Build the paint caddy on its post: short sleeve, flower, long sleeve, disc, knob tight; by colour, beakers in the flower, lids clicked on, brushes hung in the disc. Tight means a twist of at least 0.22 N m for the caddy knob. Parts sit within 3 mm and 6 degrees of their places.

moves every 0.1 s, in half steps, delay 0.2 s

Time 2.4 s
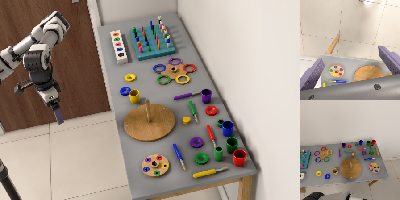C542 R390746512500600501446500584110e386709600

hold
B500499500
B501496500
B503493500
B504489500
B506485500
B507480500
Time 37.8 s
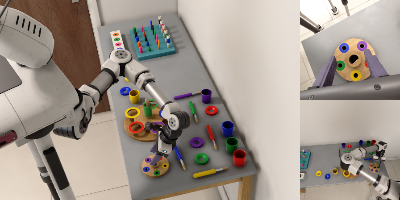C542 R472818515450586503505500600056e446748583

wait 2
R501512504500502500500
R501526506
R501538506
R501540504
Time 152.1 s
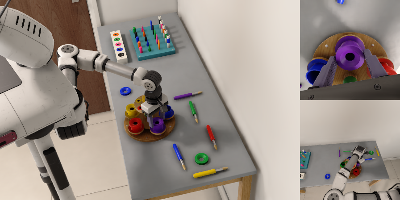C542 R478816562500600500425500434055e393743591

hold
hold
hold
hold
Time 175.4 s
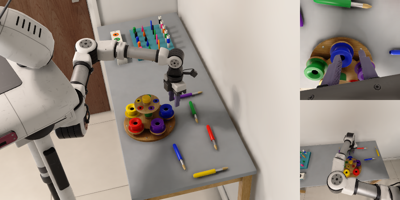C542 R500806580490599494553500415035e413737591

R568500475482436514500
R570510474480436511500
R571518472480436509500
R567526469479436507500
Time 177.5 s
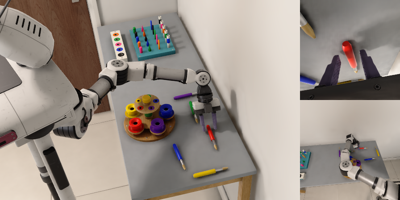C542 R535830558508587451599499515040e441761584

R500500500
R500498500500500500469
hold
hold
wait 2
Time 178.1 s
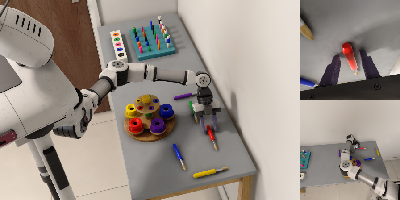C542 R535832558508587451599499515040e441762584

hold
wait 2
R500482502
R501462508
R502452529
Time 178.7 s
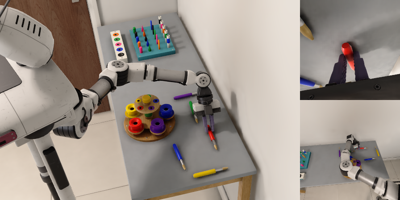C542 R535831558508587451599499515016e441762584

R502454543
R501458524
R499464492
R496486469
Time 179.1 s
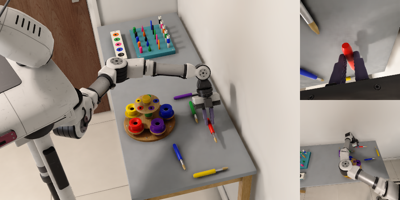C542 R535823563508587451599499515016e441758585

R499506465
R499514476
hold
hold
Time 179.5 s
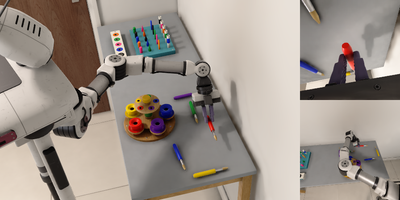C542 R534819559508587451599499515016e440756585

hold
B501503500
B504510499
B508520497
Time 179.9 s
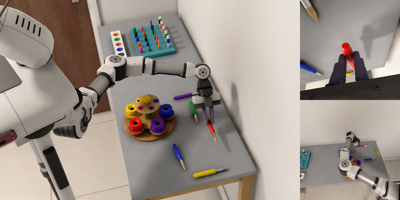C542 R535820558508587451599499515016e440756585

R500500502 B511527497
B512528497
B510522497
B506512498
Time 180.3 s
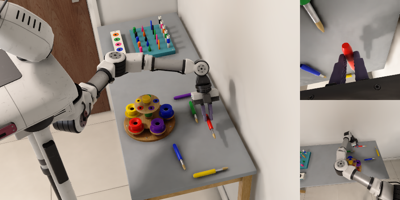C542 R533820565508587451599499514016e439756592

hold
hold
hold
hold
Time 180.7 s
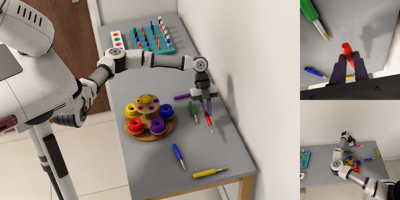C542 R533820570507587451599499514016e439756598

hold
hold
R491484507506510501500
R482464516512520500500
R470440526520536499500
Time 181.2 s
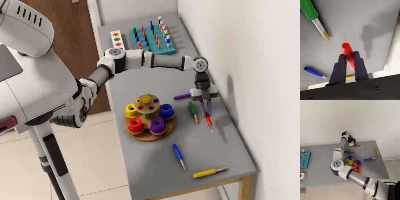C542 R533820569507587451599499514016e439756598

R461426533527548498500
R456420536531556496500
R454422538531558492500
R452426536530558490500
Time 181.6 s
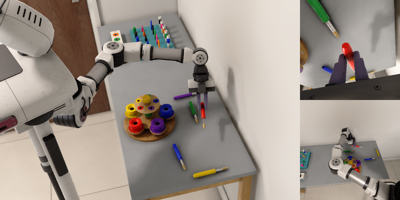C542 R527810574498593462600498491016e438746598

R453430534530558486500
R453436530529558482500
R452440527525558479500
R448444525521558477500
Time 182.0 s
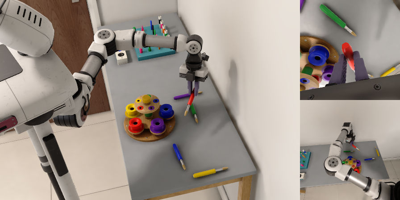C542 R518794581495599486587497451016e431732600

R446448523520558475500
R445452520518556472500
R445454518516556470500
R443456514512558469500e379534501
